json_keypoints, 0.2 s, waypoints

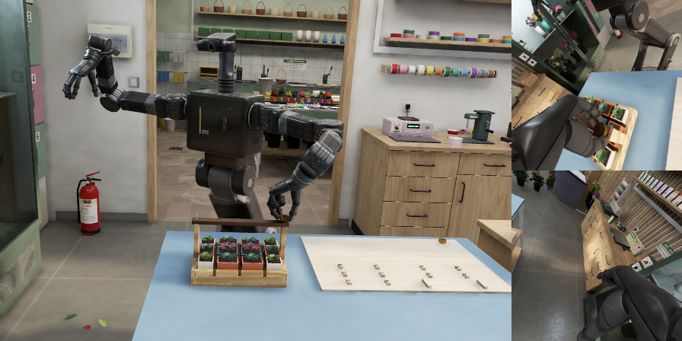R 327 -438 446, 0 0 -100, 100 0 0, 96, tips 15 -12 123, 21 106 124, 4 106 125, -13 107 122, -28 104 102. L 436 484 182, 0 1 -100, 12 99 1, 22, tips 15 -27 125, 25 -65 126, 6 -64 125, -11 -43 56, -22 -42 51. Base. Camera 1631 989 657, -86 -44 -26, -46 88 5
{"right": {"points": [326.7, -438.3, 565.7, 268.8, -438.1, 445.6, 384.8, -438.3, 445.8], "thumb": [14.9, -12.0, 123.1], "index": [21.1, 105.7, 124.2], "middle": [3.9, 106.3, 125.3], "ring": [-12.5, 106.7, 121.6], "little": [-28.2, 104.4, 102.2]}, "left": {"points": [436.1, 483.3, 301.8, 438.3, 505.0, 181.9, 433.1, 463.0, 181.7], "thumb": [15.2, -27.0, 124.9], "index": [24.9, -64.5, 126.0], "middle": [5.7, -64.3, 124.8], "ring": [-10.6, -42.9, 55.9], "little": [-22.0, -41.8, 50.6]}, "base": [0.0, 0.0, 0.000]}

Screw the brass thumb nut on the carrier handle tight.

{"right": {"points": [325.6, -437.7, 566.1, 268.0, -437.6, 445.9, 384.0, -437.8, 446.3]}, "left": {"points": [435.0, 483.8, 301.8, 427.3, 506.0, 181.9, 442.1, 463.3, 181.6], "thumb": [15.7, -26.1, 124.9], "index": [24.8, -66.9, 126.0], "middle": [5.6, -66.5, 124.8], "ring": [-10.3, -42.7, 56.0], "little": [-21.4, -41.3, 51.0]}, "base": [-0.1, 0.0, 0.000]}
